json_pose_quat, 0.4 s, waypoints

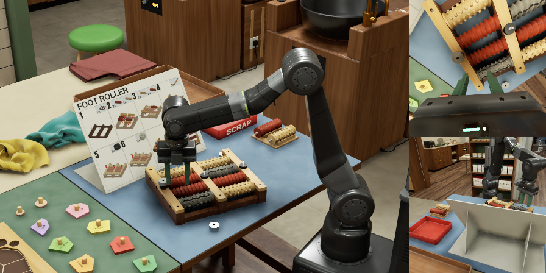R 499 246 110, -1 1 -100, -79 -61 0, 43. Base. Camera -529 1541 1168, 51 -71 -48, -81 -58 -1
{"arm": {"position": [0.499, 0.246, 0.110], "rotation": [0.001, -0.898, 0.441, 0.003], "gripper": 0.043}, "base": [0.000, 0.000, 0.000]}

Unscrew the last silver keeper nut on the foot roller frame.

{"arm": {"position": [0.558, 0.240, 0.104], "rotation": [0.003, -0.671, 0.741, 0.001]}}
